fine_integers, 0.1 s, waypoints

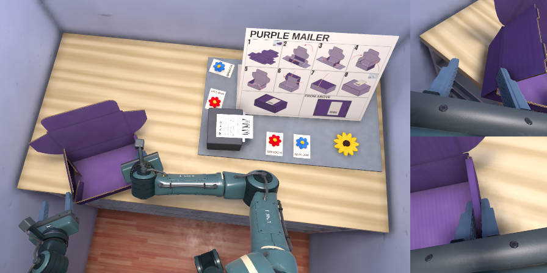R 509 -80 50, 61 -3 -79, -6 -100 -2, 10. L 459 180 110, 83 -5 -56, -3 -100 4, 59. Base. Camera 193 -166 1026, 29 -12 -95, -40 -91 -1
50884,-7970,5031,29684,-1041,10067,953,45920,17995,10958,27299,-103,14469,5897,0,0,0

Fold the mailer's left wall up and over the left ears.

50716,-7559,4966,29585,-824,9993,0,47078,15648,10817,26715,597,12909,6167,25,-25,-8
